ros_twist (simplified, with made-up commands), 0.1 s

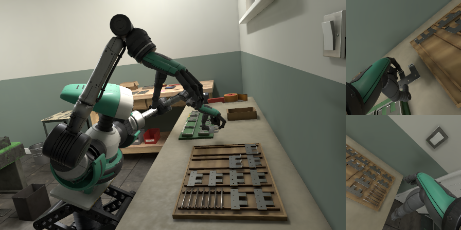R 554 -350 1174, -1 0 -100, 100 0 -1, 96, tips 15 -12 123, 21 106 124, 4 106 125, -13 107 122, -28 104 102. L 605 202 906, 5 -2 -100, -100 -1 -5, 26, tips 17 -19 107, 16 -75 107, 6 -45 64, -10 -42 58, -22 -41 52. Base. Camera 685 -961 1304, -22 94 -25, 97 20 -13

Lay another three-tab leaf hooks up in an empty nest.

right_twist: {linear: {x: 0.000, y: 0.000, z: 0.000}, angular: {x: 0.00, y: 0.00, z: 0.00}}
right_gripper: {position: 0.096}
right_thumb: {thumb_x: 0.000, thumb_y: 0.000, thumb_z: 0.000}
right_index: {index_x: 0.000, index_y: 0.000, index_z: 0.000}
right_middle: {middle_x: 0.000, middle_y: 0.000, middle_z: 0.000}
right_ring: {ring_x: 0.000, ring_y: 0.000, ring_z: 0.000}
right_little: {little_x: 0.000, little_y: 0.000, little_z: 0.000}
left_twist: {linear: {x: -0.120, y: 0.186, z: -0.001}, angular: {x: 0.00, y: 0.00, z: 0.00}}
left_gripper: {position: 0.011}
left_thumb: {thumb_x: 0.000, thumb_y: 0.000, thumb_z: 0.000}
left_index: {index_x: 0.000, index_y: 0.000, index_z: 0.000}
left_middle: {middle_x: 0.000, middle_y: 0.000, middle_z: 0.000}
left_ring: {ring_x: 0.000, ring_y: 0.000, ring_z: 0.000}
left_little: {little_x: 0.000, little_y: 0.000, little_z: 0.000}
cmd_vel: {linear: {x: 0.000, y: 0.000}, angular: {z: 0.00}}
